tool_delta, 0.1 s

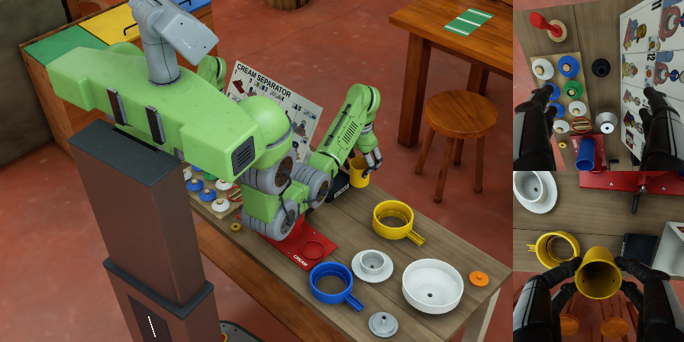R 222 1248 1352, 1 100 1, -74 0 68, 44, tips 19 -30 146, 18 30 146, -18 30 146, -18 -30 146. L -215 1286 1603, 0 100 0, 82 0 57, 126, tips 18 74 147, 18 -74 147, -18 -74 147, -18 74 147. Base. Camera 2174, -5 68 74, 100 7 0

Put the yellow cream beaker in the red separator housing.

R511496477499502477485t499511497i500483496m500484496r500517496 L500500500500500500500 B500500500
